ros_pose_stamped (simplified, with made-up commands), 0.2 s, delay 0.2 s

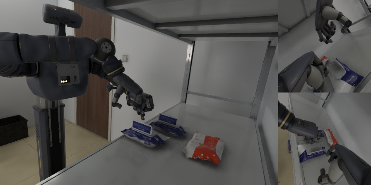R 579 -60 139, -6 -6 -100, 74 66 -9, 28, tips 16 17 107, 16 76 107, 6 44 74, -10 40 67, -21 39 60. L 587 50 81, 47 -14 -87, -83 25 -49, 0, tips 21 -43 80, 19 -39 121, 6 -44 74, -10 -40 66, -22 -39 60. Camera 896 -475 328, -54 81 -22, 82 56 7
right_pose: {position: {x: 0.5791, y: -0.0596, z: 0.1394}, orientation: {x: -0.407, y: -0.912, z: 0.042, w: 0.015}}
right_gripper: {position: 0.0277}
right_thumb: {thumb_x: 0.0159, thumb_y: 0.0172, thumb_z: 0.1066}
right_index: {index_x: 0.0162, index_y: 0.0763, index_z: 0.1074}
right_middle: {middle_x: 0.0061, middle_y: 0.0435, middle_z: 0.0745}
right_ring: {ring_x: -0.0102, ring_y: 0.0400, ring_z: 0.0665}
right_little: {little_x: -0.0213, little_y: 0.0390, little_z: 0.0600}
left_pose: {position: {x: 0.5874, y: 0.0499, z: 0.0808}, orientation: {x: -0.577, y: 0.776, z: -0.205, w: 0.153}}
left_gripper: {position: 0.0000}
left_thumb: {thumb_x: 0.0207, thumb_y: -0.0433, thumb_z: 0.0805}
left_index: {index_x: 0.0188, index_y: -0.0390, index_z: 0.1210}
left_middle: {middle_x: 0.0060, middle_y: -0.0436, middle_z: 0.0741}
left_ring: {ring_x: -0.0098, ring_y: -0.0401, ring_z: 0.0659}
left_little: {little_x: -0.0224, little_y: -0.0388, little_z: 0.0596}

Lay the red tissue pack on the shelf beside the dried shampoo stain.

right_pose: {position: {x: 0.5436, y: -0.1386, z: 0.1456}, orientation: {x: -0.419, y: -0.906, z: -0.057, w: -0.025}}
right_gripper: {position: 0.0276}
right_thumb: {thumb_x: 0.0166, thumb_y: 0.0174, thumb_z: 0.1065}
right_index: {index_x: 0.0162, index_y: 0.0764, index_z: 0.1074}
right_middle: {middle_x: 0.0059, middle_y: 0.0435, middle_z: 0.0739}
right_ring: {ring_x: -0.0103, ring_y: 0.0401, ring_z: 0.0659}
right_little: {little_x: -0.0210, little_y: 0.0391, little_z: 0.0601}
left_pose: {position: {x: 0.6036, y: 0.0812, z: 0.1490}, orientation: {x: -0.617, y: 0.769, z: -0.137, w: 0.102}}
left_thumb: {thumb_x: 0.0210, thumb_y: -0.0444, thumb_z: 0.0808}
left_index: {index_x: 0.0177, index_y: -0.0476, index_z: 0.1248}
left_middle: {middle_x: 0.0057, middle_y: -0.0439, middle_z: 0.0741}
left_ring: {ring_x: -0.0097, ring_y: -0.0401, ring_z: 0.0658}
left_little: {little_x: -0.0224, little_y: -0.0388, little_z: 0.0595}
